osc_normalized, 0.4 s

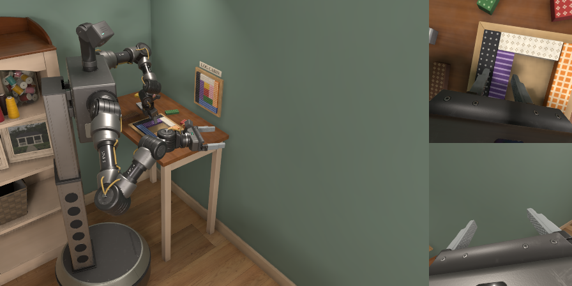R 469 -484 423, 100 -5 -7, -5 -100 -3, 110. L 416 365 46, 26 30 -92, 32 -92 -21, 48. Base. Camera -68 -1647 1224, 35 76 -54, 93 -37 7

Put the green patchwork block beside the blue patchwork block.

[0.000, -0.002, -0.001, 0.000, 0.000, 0.000, -1.00, 0.432, 0.327, 0.106, -0.142, -0.021, -0.234, 0.01, 0.000, 0.000, 0.000]
